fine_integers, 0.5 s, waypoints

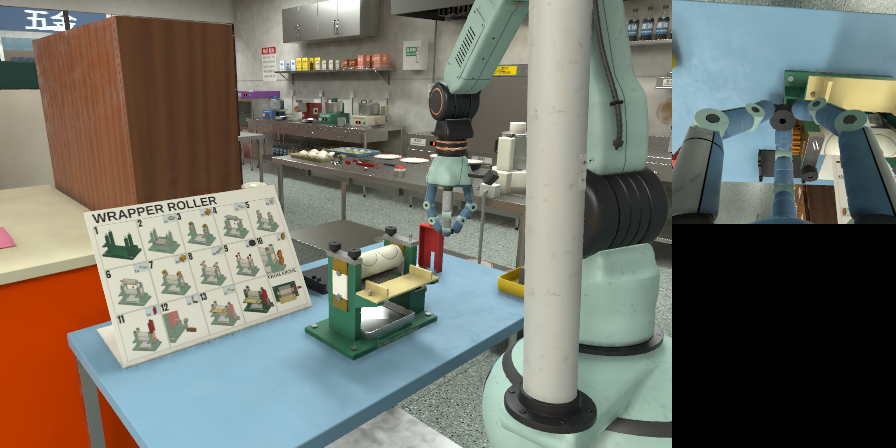R 328 -132 214, 0 -1 -100, 43 90 -1, 20, tips 0 -19 146, 15 8 146, -15 8 146. Base. Camera -286 672 501, 74 -61 -27, -64 -77 0
32763,-13171,21380,-6998,-30597,111,1958,0,-1864,14587,1517,847,14588,-1515,850,14623,0,0,0

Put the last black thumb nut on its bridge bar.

38390,-8746,24380,2402,-31256,-17,461,0,-1092,14251,521,320,14075,-420,217,14069,-56,37,-1
